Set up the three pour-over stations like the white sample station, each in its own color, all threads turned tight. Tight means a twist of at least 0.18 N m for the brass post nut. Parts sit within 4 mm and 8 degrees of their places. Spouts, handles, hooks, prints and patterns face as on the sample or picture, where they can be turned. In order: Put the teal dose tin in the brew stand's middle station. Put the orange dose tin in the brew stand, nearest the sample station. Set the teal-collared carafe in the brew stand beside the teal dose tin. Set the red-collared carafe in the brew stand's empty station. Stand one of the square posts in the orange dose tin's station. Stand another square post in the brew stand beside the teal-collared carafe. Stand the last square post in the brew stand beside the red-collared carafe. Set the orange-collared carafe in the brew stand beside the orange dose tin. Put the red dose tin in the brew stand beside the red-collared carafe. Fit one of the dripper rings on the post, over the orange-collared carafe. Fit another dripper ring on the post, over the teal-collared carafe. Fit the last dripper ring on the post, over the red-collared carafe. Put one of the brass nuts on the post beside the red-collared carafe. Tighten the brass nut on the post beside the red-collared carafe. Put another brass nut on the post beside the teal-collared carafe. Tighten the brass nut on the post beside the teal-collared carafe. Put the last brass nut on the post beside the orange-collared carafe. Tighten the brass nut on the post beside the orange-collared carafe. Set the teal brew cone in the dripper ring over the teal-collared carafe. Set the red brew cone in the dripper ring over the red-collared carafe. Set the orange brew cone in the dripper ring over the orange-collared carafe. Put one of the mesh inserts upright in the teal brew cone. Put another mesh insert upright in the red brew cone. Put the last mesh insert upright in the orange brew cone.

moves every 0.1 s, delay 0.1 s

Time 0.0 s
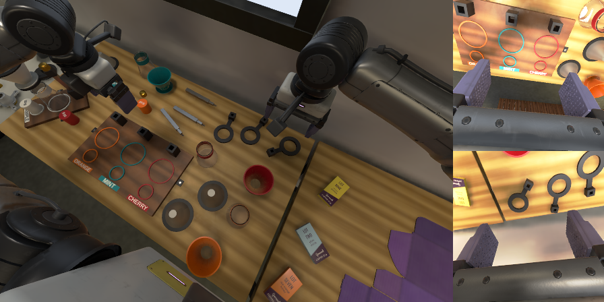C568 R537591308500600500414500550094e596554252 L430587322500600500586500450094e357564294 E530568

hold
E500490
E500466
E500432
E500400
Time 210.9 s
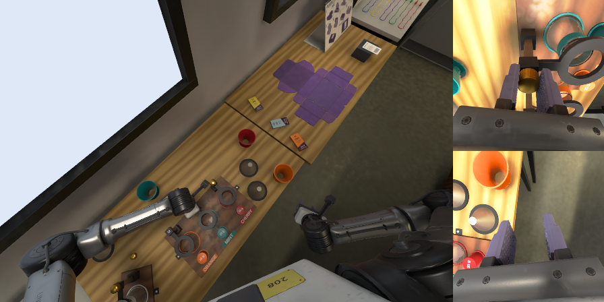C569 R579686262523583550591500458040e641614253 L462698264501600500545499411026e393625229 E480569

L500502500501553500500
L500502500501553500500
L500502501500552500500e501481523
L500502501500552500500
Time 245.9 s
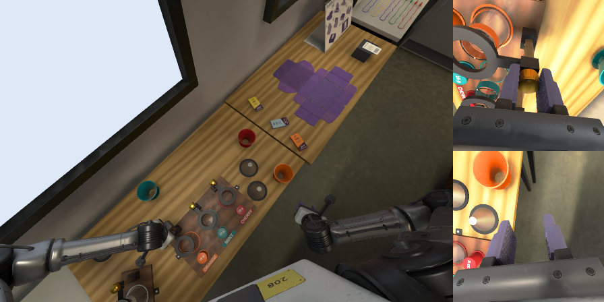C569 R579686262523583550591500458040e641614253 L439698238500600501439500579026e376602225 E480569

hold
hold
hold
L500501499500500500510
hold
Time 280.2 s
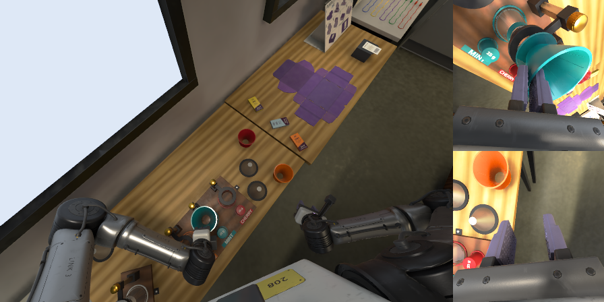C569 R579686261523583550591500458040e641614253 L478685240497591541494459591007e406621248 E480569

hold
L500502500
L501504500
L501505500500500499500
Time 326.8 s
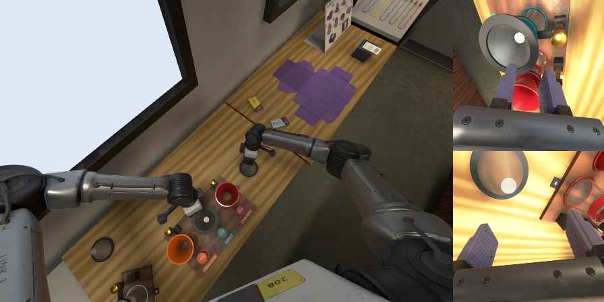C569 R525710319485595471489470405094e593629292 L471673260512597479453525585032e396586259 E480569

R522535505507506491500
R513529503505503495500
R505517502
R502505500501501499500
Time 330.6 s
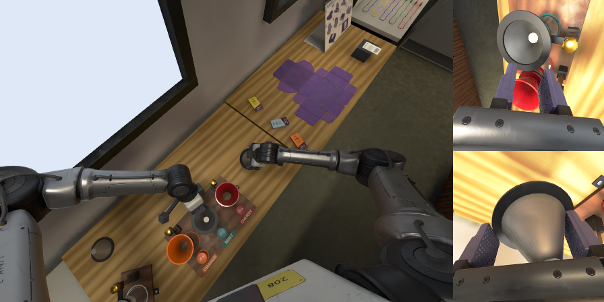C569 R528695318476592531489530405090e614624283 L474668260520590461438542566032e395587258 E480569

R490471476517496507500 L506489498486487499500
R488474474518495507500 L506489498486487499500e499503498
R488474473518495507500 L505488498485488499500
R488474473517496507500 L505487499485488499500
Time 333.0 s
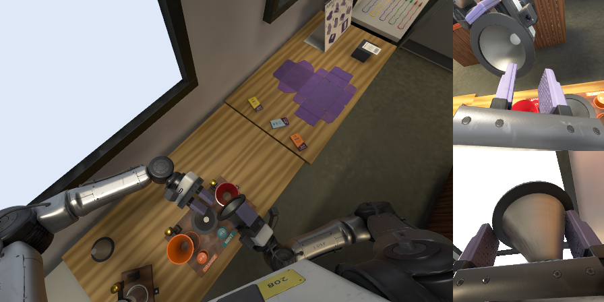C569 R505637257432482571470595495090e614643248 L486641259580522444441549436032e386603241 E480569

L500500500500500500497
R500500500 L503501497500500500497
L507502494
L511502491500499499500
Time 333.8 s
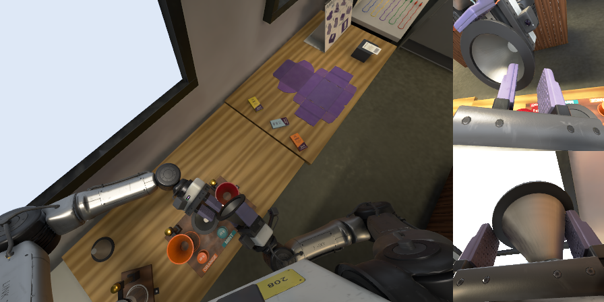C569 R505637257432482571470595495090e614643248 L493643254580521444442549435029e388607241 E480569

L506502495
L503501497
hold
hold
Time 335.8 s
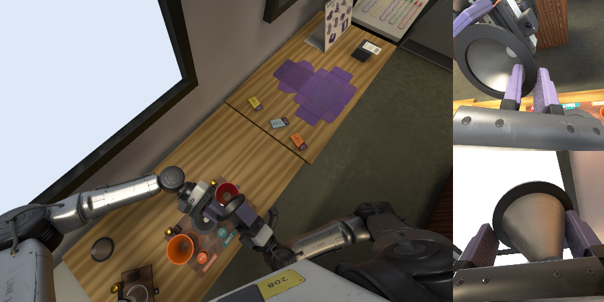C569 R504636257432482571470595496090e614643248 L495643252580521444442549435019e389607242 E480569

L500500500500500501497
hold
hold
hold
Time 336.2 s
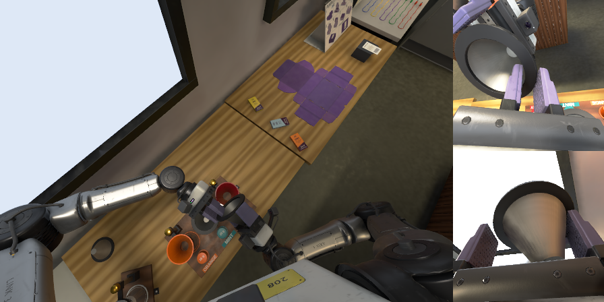C569 R504636257432482571470595495094e614643248 L495643252580522444442549435018e389606242 E480569

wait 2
R503501497 L500500500500500499496
R508502492
R515504485 L501500500500500500500
R520505479
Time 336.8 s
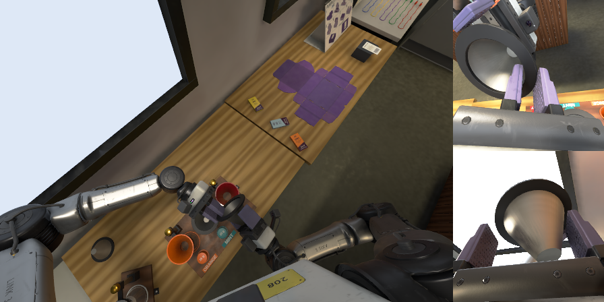C569 R508637254432482571470595495094e617642246 L495643252580522444442549435018e389607242 E480569

R524505476 L500501501502500502500
R524502476 L499503503504500504500
R516489484 L498506507507500507500
R507478493 L498509510510500509500
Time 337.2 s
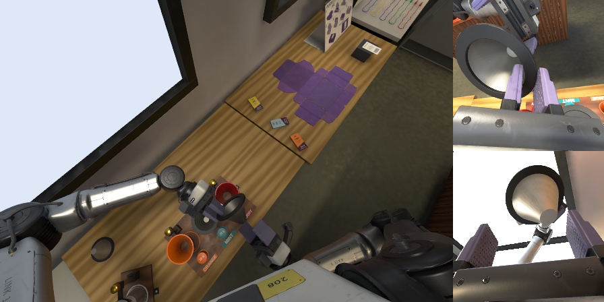C569 R517637244432482571470595495094e624638242 L495645254579530446439549438018e389604244 E480569

R501482498 L497510512513500512500e503478516
L497510512514500513500e503473518
L497510513514500513500e505474518
L497511513514500513500e506475517
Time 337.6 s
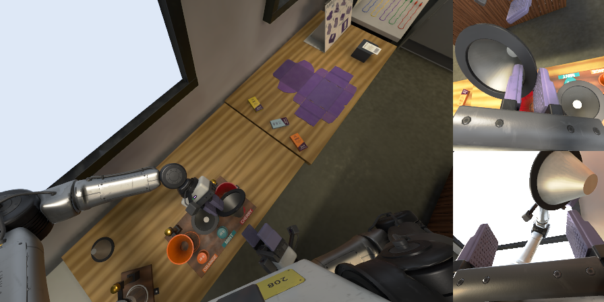C569 R517632244432482571470595495094e625637241 L493649259571553454430549448018e390594251 E480569

L497511513514500513500e509474518
L496510513514500513500e510473518
L496510513513500513500e512471519
L497510513513500513500e516471520
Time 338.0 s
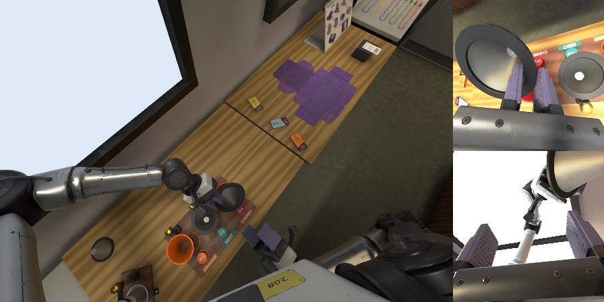C569 R517632244432482571470595495094e625637241 L492653264561572466422545456018e393586257 E480569

L497510514514500512500e519470520
L496511513514500512500e520474518
L496514510514500513500e515490512
L497518508514500513500e514503509
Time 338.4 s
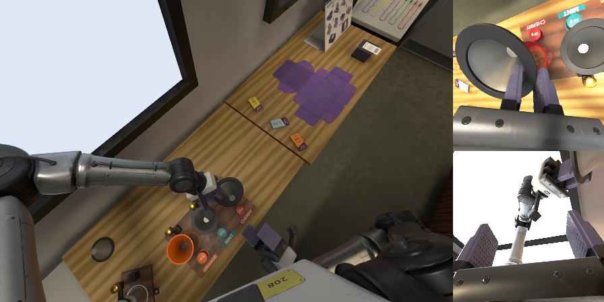C569 R517632244432482571470595495094e625637241 L490659270543589484413536466018e402574266 E480569

R501500500 L497522505513500513500e516509509
L497523504513500513500
L499519503511500510500
L499513501507500506500
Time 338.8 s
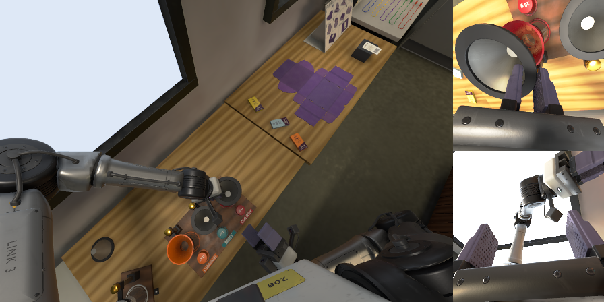C569 R517632244432482571470595495094e625637241 L490668272527596501408526472018e409578269 E480569

L499506501504500503500
hold
hold
L500500500
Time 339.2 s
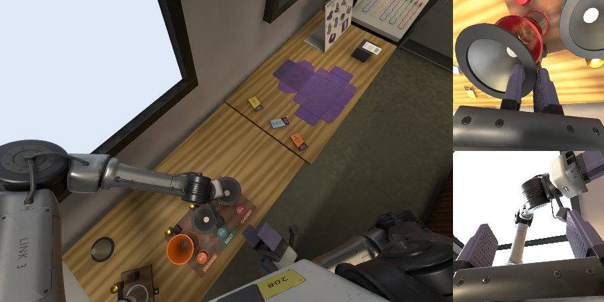C569 R517632244432482571470595495094e625637241 L489670272524597505407525473018e410580270 E480569

L499501500
L499504500
L498509499
L496515498
L495520498
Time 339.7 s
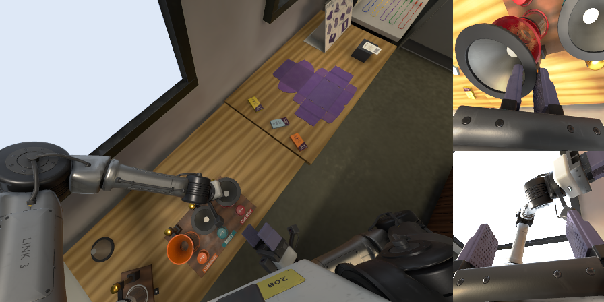C569 R517632244432482571470595495094e625637241 L489672272524597505407525473018e409581269 E480569

L498521498e496521493
L500520500e496525491
L502518500e499522493
L503515501
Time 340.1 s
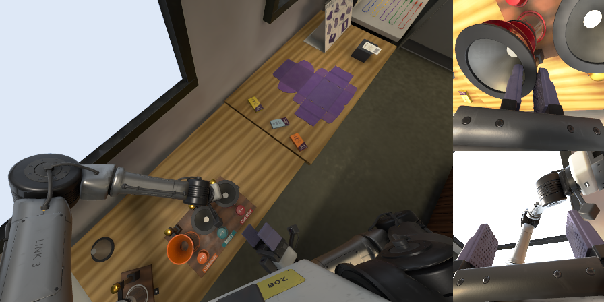C569 R517632244432482571470595495094e625637241 L488682271524597504407525473018e409592266 E480569

L503512501
L503511501
L502509501
L502507501
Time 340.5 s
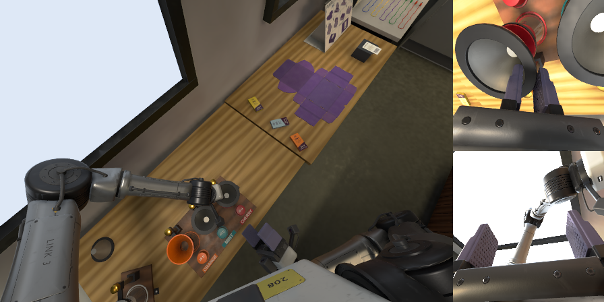C569 R517632244432482571470595495094e625637241 L489687272524597505407525473018e410596266 E480569

hold
hold
hold
L500501500500500500514
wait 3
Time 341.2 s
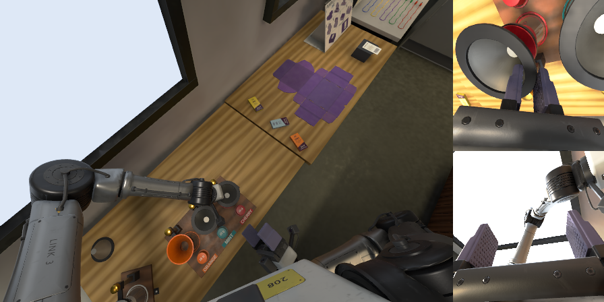C569 R517632244432482571470595495094e625637241 L489688272525597505407525473018e411597266 E480569

hold
hold
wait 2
L498491499
L496482499500499500500
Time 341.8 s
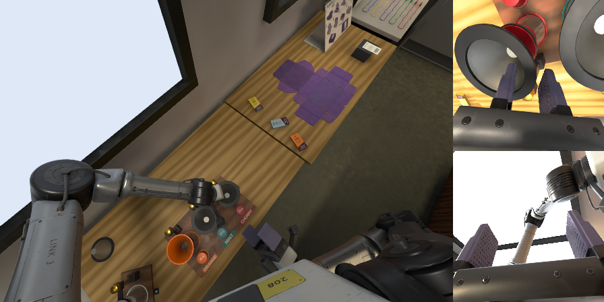C569 R517632244432482571470595495094e625637241 L489688272524597505407525473032e410596266 E480569

L494472500500495500500
L493467499499491500540
L488475496499486500540
L481487493499483500540
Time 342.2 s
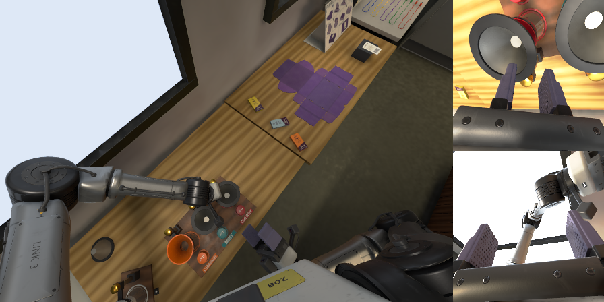C569 R517632244432482571470595495094e625637241 L487675271524597507410525464032e404590264 E480569

L475498489499481500540
L471504488499480500540
L470507488499481500540
L470507488499481500534
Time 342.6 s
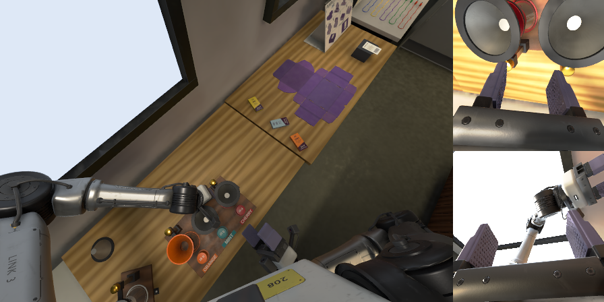C569 R517632244432482571470595495094e625637241 L475675267521597512424524439064e392593253 E480569

L470506488500481500500
L469506488500481500500
L469506488499481500500
L469506488499481500500
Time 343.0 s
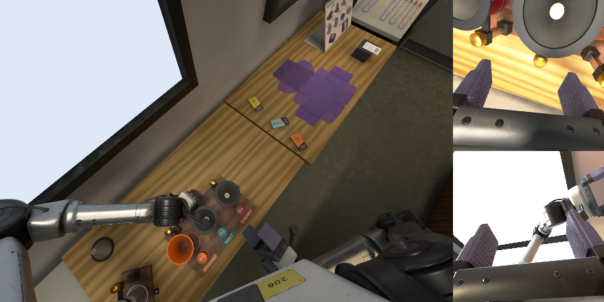C569 R517632244432482571470595495094e625637241 L462677262517597517444524420094e381597238 E480569

L470506487499481500500
L469506488499481501500
L469506488499481501500e485499470
L469506488500481500500e486497469
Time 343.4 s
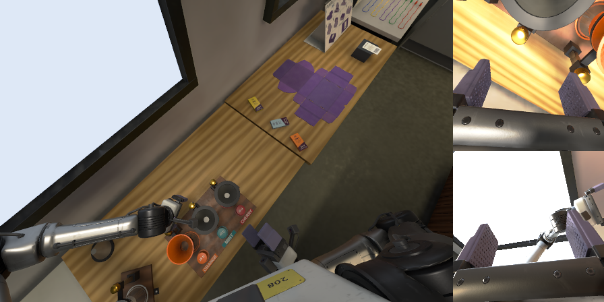C569 R517632244432482571470595495094e625637241 L449680256512597519469522407094e373597224 E480569

L470506487500481500500
L470506487499481500500
L469506487499481500500
L469506488499481500500
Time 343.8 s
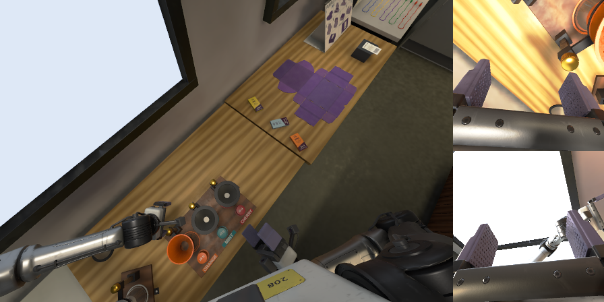C569 R517633244432482571470595495094e625637241 L436683251506598521497521402094e368596210 E480569

L469506487499481500500
L469506488499481500500
L469506488500481500500
L469506487500481500500
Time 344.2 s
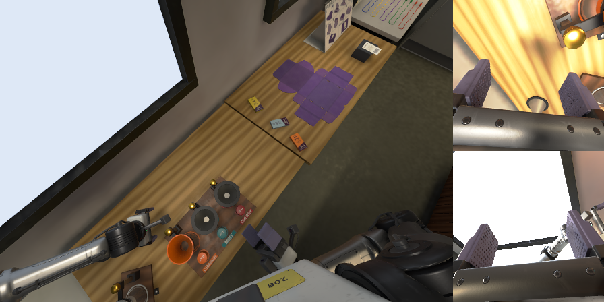C569 R517632244432482571470595495094e625637241 L422685246500598521525520405094e365594198 E480569

L469506486499481500500
L469506487499481500500
L470506487499481501500
L470506487499481501500e497491485
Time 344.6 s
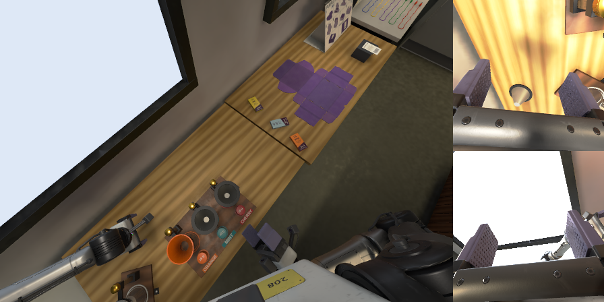C569 R517632244432482571470595495094e625637241 L410688240495598519548519414094e364592190 E480569

L469506487499481500500
L469505488499481500500
L470506487499481500500
R500500500 L470506487500481500500
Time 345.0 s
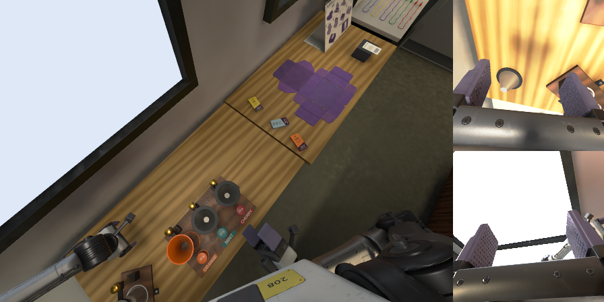C569 R517632244432482571470595495094e625637241 L397690235490598516570518431094e363588183 E480569

L469506487500481500500
L469506486499481500500
L470506487499481500500
L470505487499481500500
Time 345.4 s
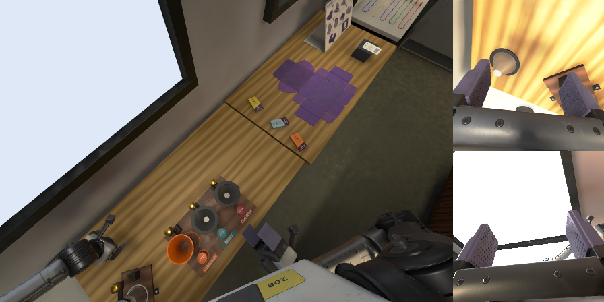C569 R517632244432482571470595495094e625637241 L382693228486598511589518457094e363585177 E480569

L469505486499481500500
L469506486499481500500
L470506487499481501500
L471507487499481501500
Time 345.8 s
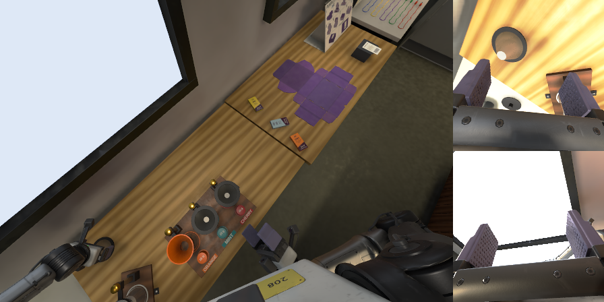C569 R517632244432482571470595495094e625637241 L369696223483599505597517484094e363584174 E480569

L473510488500481500500
L477515489500481500500
L483522492499481500500e500510515
L488529494499481500500e502518519
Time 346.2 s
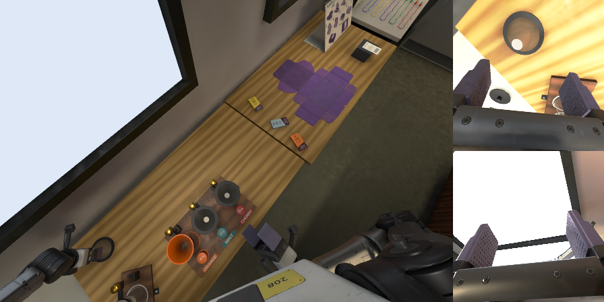C569 R517632244432482571470595495094e625637241 L359700218483598500598517509094e363585174 E480569

L492536498500481500500e505527521
L497542497500482499500e508532522
L500541499500484500500e509531523
L500535500499485500500
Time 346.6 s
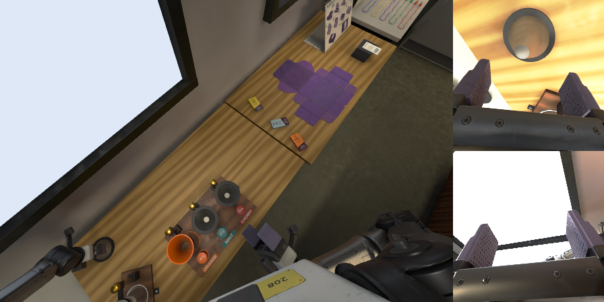C569 R517632244432482571470595495094e625637241 L355718216485599494591516539094e366599186 E480569

L500524500499489500500
L500514499500494500500
L500507499
hold
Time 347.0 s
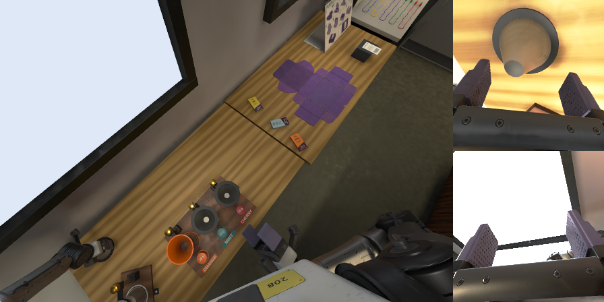C569 R517632244432482571470595495094e625637241 L355727216486599491584517551094e369606190 E480569

L500500500500500500500
L500499500
L499500500
L498504503
L496508504
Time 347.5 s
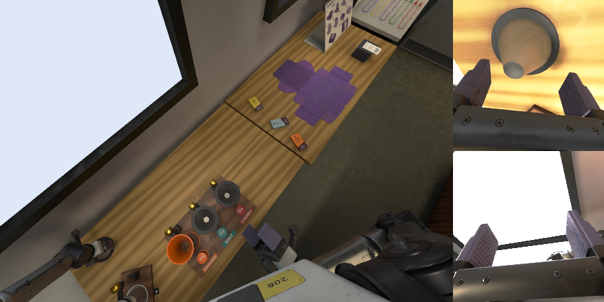C569 R517632244432482571470595495094e625637241 L355727216486599491584517551094e369606191 E480569

L494513505
L493517505
L495518503
L497517499
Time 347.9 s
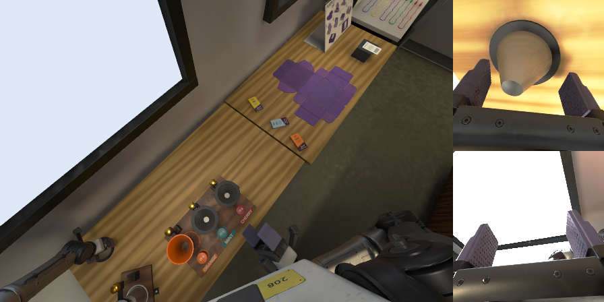C569 R517632244432482571470595495094e625637241 L352733218486599491584517551094e373613195 E480569

L498513498
L499509499
L499504500
hold
